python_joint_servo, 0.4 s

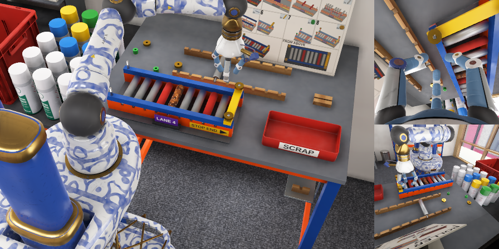R joints -15 72 -88 89 72 89 157, 504 -248 129, -1 1 -100, -64 77 1, 39, tips 0 -28 146, 24 14 146, -24 14 146. Torso joints 538. Base. Camera -529 -518 1077, 61 25 -75, 36 -93 -1
arm.servo_j([-0.266, 1.258, -1.529, 1.557, 1.256, 1.545, 2.740])
arm.gripper.move(0.039)
arm.move_thumb(0.000, -0.028, 0.146)
arm.move_index(0.024, 0.014, 0.146)
arm.move_middle(-0.024, 0.014, 0.146)
torso.move(0.538)
base.move(0.000, 0.000, 0.000)

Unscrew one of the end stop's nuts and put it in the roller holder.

arm.servo_j([-0.149, 1.275, -1.524, 1.477, 1.269, 1.567, 2.893])
arm.move_index(0.023, 0.013, 0.146)
